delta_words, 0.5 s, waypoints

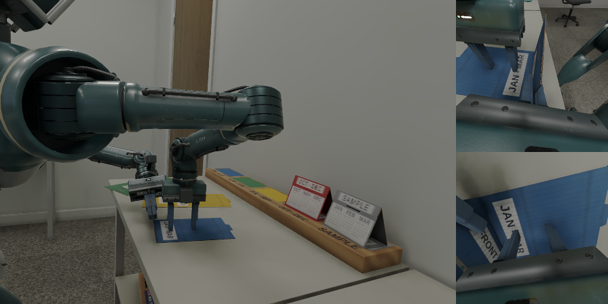R -101 327 797, 0 100 1, 95 0 30, 50. L -187 308 819, 32 52 -79, -95 17 -28, 1. Base. Camera 340, 1 15 99, 100 -7 0

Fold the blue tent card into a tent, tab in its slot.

R right 33 up 9 away 15 cw 1 open 1 L right 5 away 2 tipnear 4 ccw 1 tipleft 12 close 1 B500500500
